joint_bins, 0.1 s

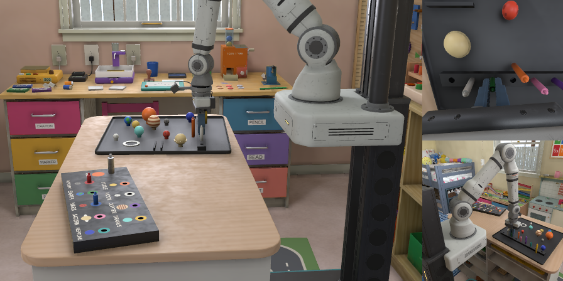R joints 24 40 133 0 8 -25, 400 -148 41, 0 0 -100, 4 -100 0, 9. Torso joints 568. Base. Camera 527 1598 553, -9 -95 -30, -100 9 1

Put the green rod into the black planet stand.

128 125 129 128 130 128 1 128 128 128 128
